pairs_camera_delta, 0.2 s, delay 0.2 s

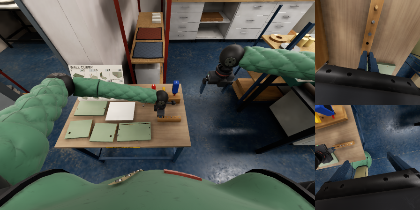R 298 -76 658, 0 57 82, 100 0 0, 110. L 23 76 887, 0 57 82, -2 82 -57, 6. Base. Head 0 54. Camera 859, 0 -57 -82

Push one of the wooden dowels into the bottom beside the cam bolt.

R: position x=-2 y=+0 z=-1 rotation rx=+0.0 ry=+0.0 rz=+0.0 | L: position x=-113 y=+28 z=-8 rotation rx=-0.1 ry=+0.0 rz=+0.0 grip=-6 | base forward=+0 left=+0 turn_left=+0.0
